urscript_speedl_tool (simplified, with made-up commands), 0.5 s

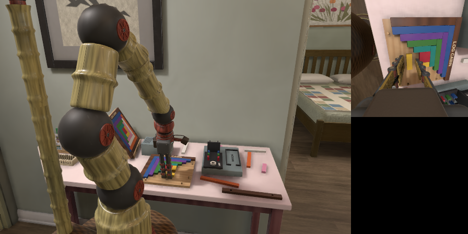R -40 558 898, 3 98 17, 19 -17 97, 33. Base. Camera 596, 0 33 94, 100 1 0

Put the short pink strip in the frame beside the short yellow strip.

speedl(in_tool([0.007, 0.047, 0.009, -0.15, 0.01, 0.00]), a=5)
rq_move(191)
set_base([0.000, 0.000, 0.000])
